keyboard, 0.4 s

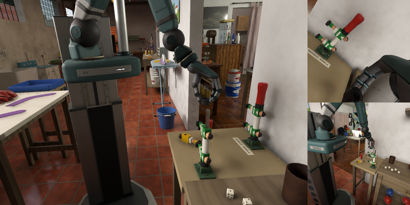R 180 202 604, -1 99 -14, 99 -1 -15, 23, tips 15 26 124, 21 64 126, 4 64 125. Base. Camera 467, -1 33 94, 100 4 0

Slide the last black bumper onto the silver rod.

> a9 r23 s55 e7 x15
